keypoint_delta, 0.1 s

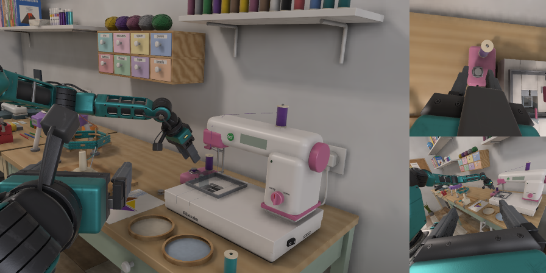R -148 164 425, -5 7 100, 100 2 5, 94. L -32 365 1140, 44 82 36, 63 0 -78, 42. Camera 470, 1 25 97, 100 -4 0

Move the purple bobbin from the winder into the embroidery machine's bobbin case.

R500500500 L504506501497500504503500496
